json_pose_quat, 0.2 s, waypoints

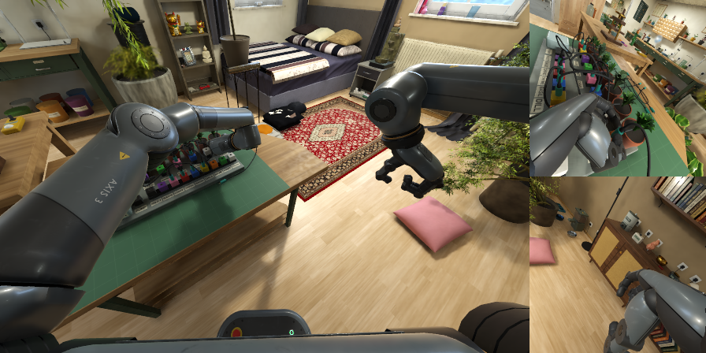R 391 -338 193, 0 -1 -100, -57 -82 1, 28, tips 17 16 107, 27 77 109, 6 44 74, -13 41 66. L 759 179 75, 85 22 -48, 36 -90 23, 0, tips 18 -34 107, 25 -56 109, 6 -45 63, -14 -43 56. Base. Head -1 47. Camera 128 -3 527, 68 -2 -74, -3 -100 0
{"right": {"position": [0.391, -0.338, 0.193], "rotation": [0.005, 0.954, -0.299, 0.001], "gripper": 0.028, "thumb": [0.017, 0.016, 0.107], "index": [0.027, 0.077, 0.109], "middle": [0.006, 0.044, 0.074], "ring": [-0.013, 0.041, 0.066]}, "left": {"position": [0.759, 0.179, 0.075], "rotation": [0.005, 0.831, 0.222, 0.510], "gripper": 0.000, "thumb": [0.018, -0.034, 0.107], "index": [0.025, -0.056, 0.109], "middle": [0.006, -0.045, 0.063], "ring": [-0.014, -0.043, 0.056]}, "base": [0.000, 0.000, 0.000], "head": [-0.026, 0.828]}

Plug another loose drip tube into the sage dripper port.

{"right": {"position": [0.391, -0.337, 0.193], "thumb": [0.018, 0.015, 0.107], "index": [0.026, 0.076, 0.109], "middle": [0.006, 0.044, 0.075], "ring": [-0.013, 0.041, 0.067]}, "left": {"position": [0.758, 0.178, 0.069], "rotation": [0.005, 0.833, 0.222, 0.507], "thumb": [0.021, -0.056, 0.095], "index": [0.023, -0.036, 0.095], "middle": [0.006, -0.045, 0.064], "ring": [-0.014, -0.043, 0.057]}}
